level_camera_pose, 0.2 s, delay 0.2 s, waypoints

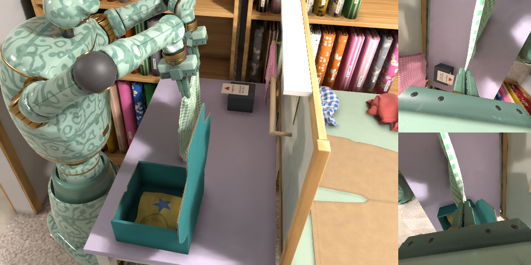R -40 642 906, 22 97 -6, 96 -22 -16, 2. L -10 641 1098, 21 98 -6, -96 22 16, 3. Base. Camera 944, 0 66 75, 100 0 0
R490660477522597494596478484002 L498660524521598494404522516003 B500500500

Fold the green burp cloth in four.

R484665478515599495597484484004 L491665525519598494403520516005
